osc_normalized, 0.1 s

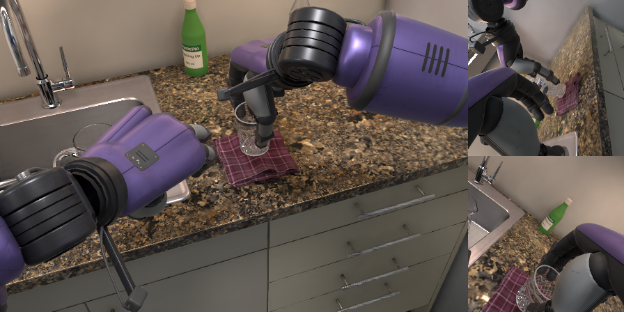R 869 24 110, 17 1 -99, 98 9 17, 63, tips 27 29 218, 42 118 220, 11 119 219, -17 75 98, -39 73 89. L 712 214 123, 57 1 -82, -48 81 -33, 73, tips 26 -32 217, 42 -131 219, 11 -132 219, -18 -70 115, -38 -68 104. Camera 113 202 713, 73 -13 -67, -21 -98 -4

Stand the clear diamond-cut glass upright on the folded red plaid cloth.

[0.000, 0.000, 0.000, 0.000, 0.000, 0.000, 0.42, 0.000, 0.000, 0.000, 0.000, 0.000, 0.000, 0.000, 0.000, 0.000, 0.000, 0.000, 0.000, 0.000, 0.000, 0.000, 0.000, 0.000, 0.000, 0.000, 0.000, 0.000, 0.13, 0.000, 0.000, 0.000, 0.000, 0.000, 0.000, 0.000, 0.000, 0.000, 0.000, 0.000, 0.000, 0.000, 0.000, 0.000]
